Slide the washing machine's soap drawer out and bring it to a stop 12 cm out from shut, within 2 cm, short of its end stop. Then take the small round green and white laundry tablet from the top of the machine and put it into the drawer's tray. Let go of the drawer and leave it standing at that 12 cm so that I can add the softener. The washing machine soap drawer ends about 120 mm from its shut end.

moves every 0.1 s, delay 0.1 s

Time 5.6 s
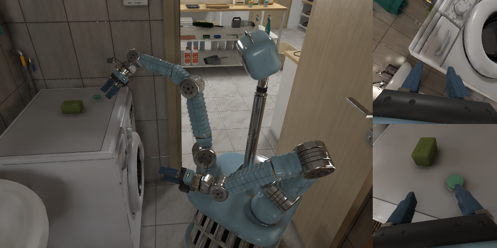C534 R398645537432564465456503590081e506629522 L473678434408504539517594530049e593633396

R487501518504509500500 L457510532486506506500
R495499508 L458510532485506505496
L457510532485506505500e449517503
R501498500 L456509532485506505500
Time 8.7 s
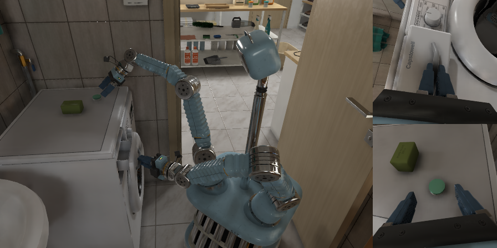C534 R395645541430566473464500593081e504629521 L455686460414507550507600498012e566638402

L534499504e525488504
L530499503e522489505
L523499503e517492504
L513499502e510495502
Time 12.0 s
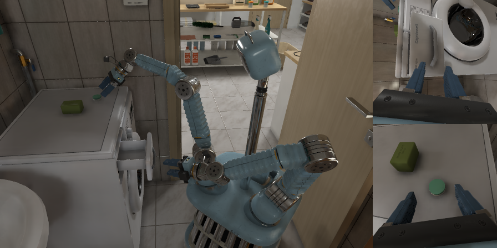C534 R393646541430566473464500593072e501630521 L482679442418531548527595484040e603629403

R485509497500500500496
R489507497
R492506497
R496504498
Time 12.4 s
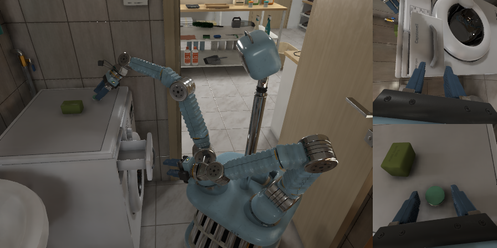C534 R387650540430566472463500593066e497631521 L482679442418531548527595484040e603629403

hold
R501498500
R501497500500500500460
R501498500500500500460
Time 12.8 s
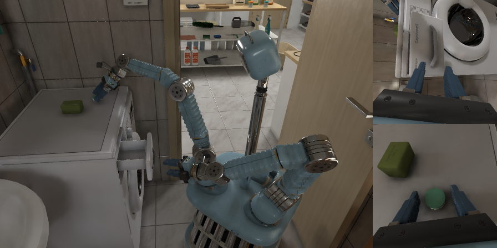C534 R386652539430566472463500593065e496631521 L482679442418531548527595484040e603629403

R501498500500500501460
R501498500500500501460
R501498500500500500490
R501498500500500500490
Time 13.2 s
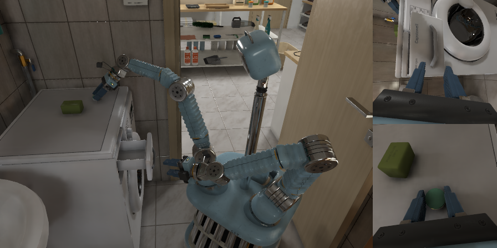C534 R386651539430565472463500593040e497631521 L482679442418531548527595484040e603629403

R502498501500500500490
hold
hold
R501498500
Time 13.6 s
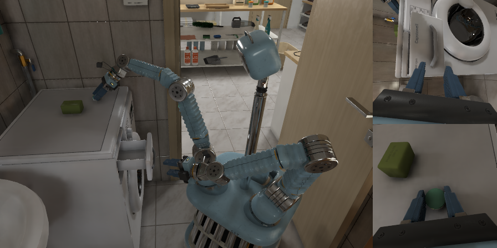C534 R386652540430566472463500593040e497631521 L482679442418531548527595484040e603629403

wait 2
R507488492500499499500
R514480482501498498500
R523479469502498497500
R529486460503497496500
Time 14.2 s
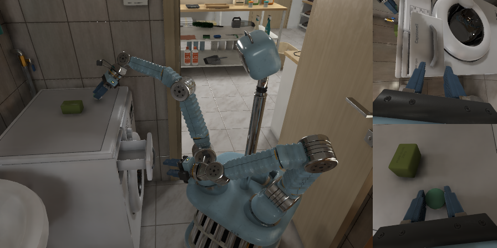C534 R390646533432568472462500592040e501630521 L482679442418531548527595484040e603629403

R533492455503496495500
R534496454503495494500
R533499454503496494500
R534499454503496495500
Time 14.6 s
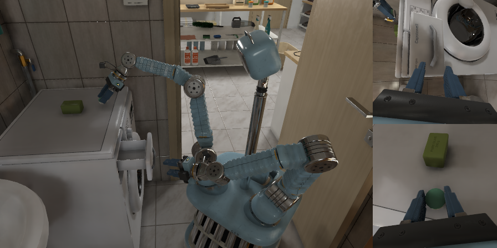C534 R403645515438574472457498590040e515627521 L482679442418531548527595484040e603629403

R534499454502496495500
R534499454502495495500
R534499454502496494500
R534499454503496494500
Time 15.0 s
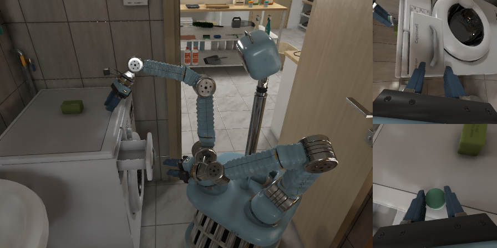C534 R417645496445579472452498588040e524626519 L482679442418531548527595484040e603629403

R534499454503496495500
R534499454503496495500e513498488
R534499455502496495500e514496479
R534500455502495495500e515496472
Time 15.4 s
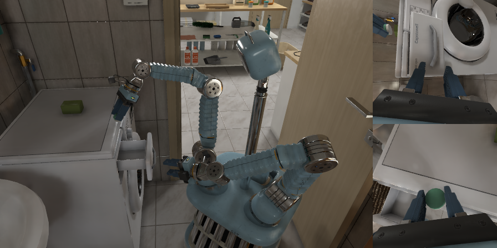C534 R430646477452583473447498585040e530625514 L482679442418531548527595484040e603629403

R533507456503495494500e516497469
R531516458503494493500e515498467
R527529466504494492500e514499467
R521538474504494492500e512501467
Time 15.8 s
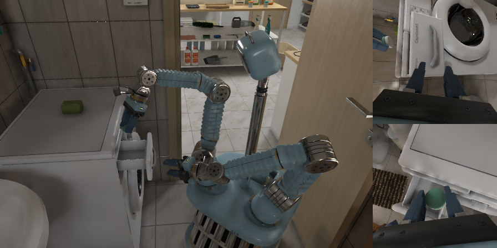C534 R442653461462589474441498581040e537624501 L482679442418531548527595484040e603629403

R514537484503495493500e508501474
R509529491502496495500e502501486
R505515497501497497500e500500496
R502505500
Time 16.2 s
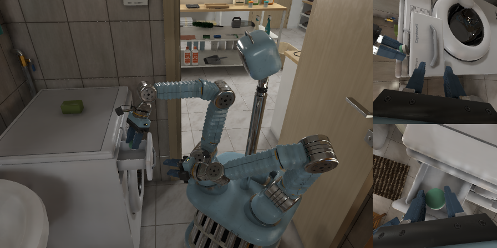C534 R446665456470592475436500577040e539625495 L482679442418531548527595484040e603629403

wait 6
R500498501
hold
hold
hold
R499508500 L501499500
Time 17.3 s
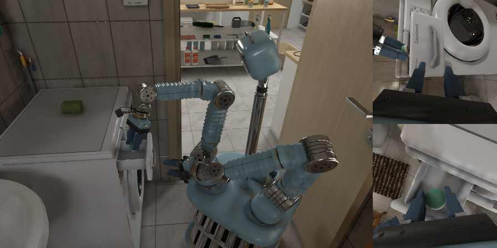C534 R446665456471592475436500577040e538625495 L482679442418531548527595484040e603629403

R496518500500500500509
R495524500
R495524500
R497519500
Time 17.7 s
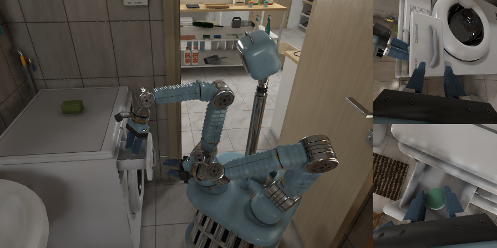C534 R444673456471592475436500577040e537625495 L482679442418531548527595484040e603629403

R499513500
R501508500
R501507501
R501504501
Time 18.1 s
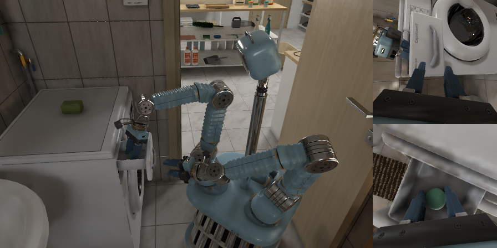C534 R444679456470592475436500577041e537624495 L482679442418531548527595484040e603629403

hold
hold
hold
R500499500500500500516
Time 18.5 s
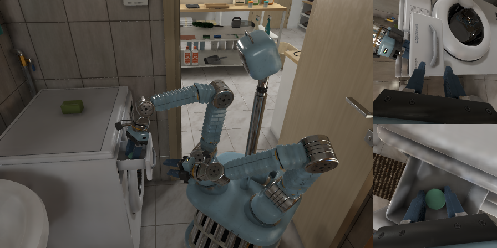C534 R444680456471592475436500577040e537624495 L482680442418531548527595484040e603629403

hold
hold
hold
R502490501
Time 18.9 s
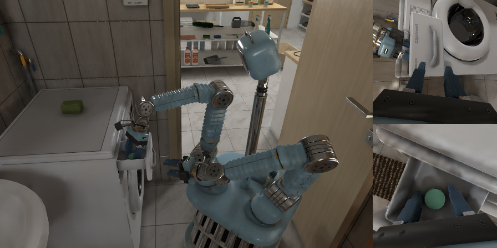C534 R443680456471592475436500577056e537624495 L482679442418531548527595484040e603629403

R504474501
R507459502500500501500
R509451503499500502500
R512451508496499504506
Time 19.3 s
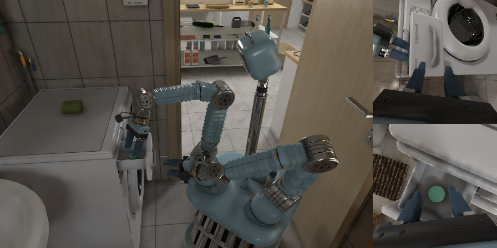C534 R446666456469592475436500577056e539625495 L482679442418531548527595484040e603629403

R516457515492497508500
R518465520489496512509
R519472522488497513500
R516479520490497512503
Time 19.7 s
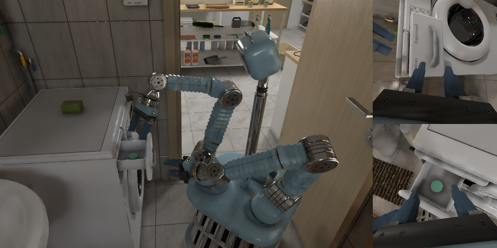C534 R452652463458582461433501574067e551628502 L482679442418531549527595484040e603629403

R513484516492497510500
R508489511494498506500
hold
R501498502
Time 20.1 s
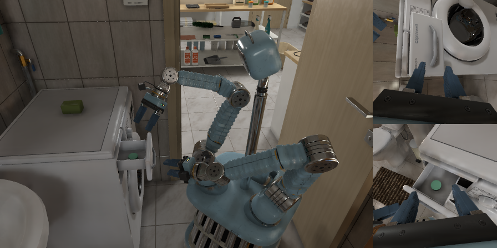C534 R456647468452574453431501572070e558631507 L482679442418531548527595484040e603629403

hold
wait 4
R501498500500500501500
hold
hold
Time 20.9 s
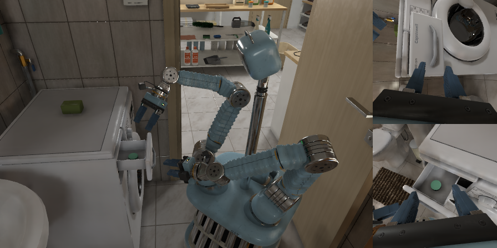C534 R456647468451574454431500572070e559631506 L482679442418531548527595484040e603629403

hold
hold
hold
hold
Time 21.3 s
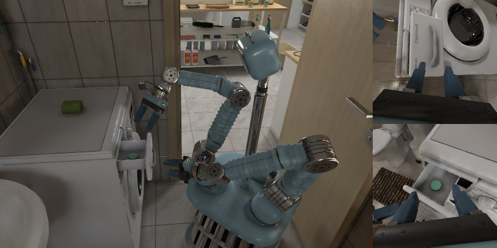C534 R456647468451574453431500572070e559631506 L482679442418531548527595484040e603629403

hold
hold
hold
hold
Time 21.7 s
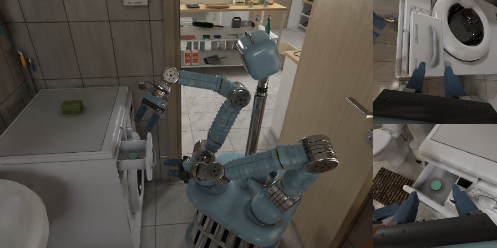C534 R456647468451574453431500572070e559631506 L482679442418531548527595484040e603629403

done
